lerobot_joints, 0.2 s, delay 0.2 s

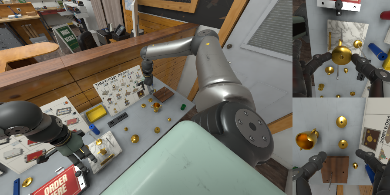R joints 109 54 -128 88 -68 12 117, 548 -417 171, -1 0 -100, 99 10 -1, 56, tips 0 -38 144, 23 101 131, 0 36 147, -23 102 129. L joints 112 27 -112 128 -69 8 10, 398 102 226, 0 1 -100, 100 4 0, 36, tips 0 28 145, 23 -80 145, 0 -26 146, -23 -80 145. Torso joints 860. Base. Camera 116 -52 734, 51 -42 -75, -63 -77 0
{"right_j1.pos": 108.8, "right_j2.pos": 53.5, "right_j3.pos": -127.7, "right_j4.pos": 87.8, "right_j5.pos": -68.2, "right_j6.pos": 12.1, "right_j7.pos": 117.1, "right_grip.pos": 44, "right_thumb_x.pos": 0.0, "right_thumb_y.pos": -37.6, "right_thumb_z.pos": 144.4, "right_index_x.pos": 23.0, "right_index_y.pos": 101.1, "right_index_z.pos": 130.6, "right_middle_x.pos": 0.0, "right_middle_y.pos": 36.1, "right_middle_z.pos": 146.9, "right_ring_x.pos": -23.0, "right_ring_y.pos": 102.4, "right_ring_z.pos": 129.2, "left_j1.pos": 111.7, "left_j2.pos": 27.1, "left_j3.pos": -112.1, "left_j4.pos": 127.5, "left_j5.pos": -69.5, "left_j6.pos": 8.0, "left_j7.pos": 10.3, "left_grip.pos": 29, "left_thumb_x.pos": 0.0, "left_thumb_y.pos": 28.3, "left_thumb_z.pos": 144.6, "left_index_x.pos": 23.0, "left_index_y.pos": -80.4, "left_index_z.pos": 144.5, "left_middle_x.pos": 0.0, "left_middle_y.pos": -25.7, "left_middle_z.pos": 146.0, "left_ring_x.pos": -23.0, "left_ring_y.pos": -80.5, "left_ring_z.pos": 144.5, "t1.pos": 859.5, "forward.pos": 0.0, "left.pos": 0.0, "turn_left.pos": 0.0}

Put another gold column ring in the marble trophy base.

{"right_j1.pos": 108.8, "right_j2.pos": 53.5, "right_j3.pos": -127.7, "right_j4.pos": 87.7, "right_j5.pos": -68.2, "right_j6.pos": 12.2, "right_j7.pos": 117.0, "right_grip.pos": 45, "right_thumb_x.pos": 0.0, "right_thumb_y.pos": -37.7, "right_thumb_z.pos": 144.4, "right_index_x.pos": 23.0, "right_index_y.pos": 103.3, "right_index_z.pos": 128.4, "right_middle_x.pos": 0.0, "right_middle_y.pos": 36.0, "right_middle_z.pos": 147.0, "right_ring_x.pos": -23.0, "right_ring_y.pos": 102.3, "right_ring_z.pos": 130.0, "left_j1.pos": 110.2, "left_j2.pos": 30.2, "left_j3.pos": -114.2, "left_j4.pos": 128.9, "left_j5.pos": -68.9, "left_j6.pos": 4.6, "left_j7.pos": 8.2, "left_grip.pos": 17, "left_thumb_x.pos": 0.0, "left_thumb_y.pos": 17.7, "left_thumb_z.pos": 141.8, "left_index_x.pos": 23.0, "left_index_y.pos": -80.3, "left_index_z.pos": 144.6, "left_middle_x.pos": 0.0, "left_middle_y.pos": -10.9, "left_middle_z.pos": 141.7, "left_ring_x.pos": -23.0, "left_ring_y.pos": -80.3, "left_ring_z.pos": 144.6, "t1.pos": 859.6, "forward.pos": 0.1, "left.pos": -0.1, "turn_left.pos": 0.0}
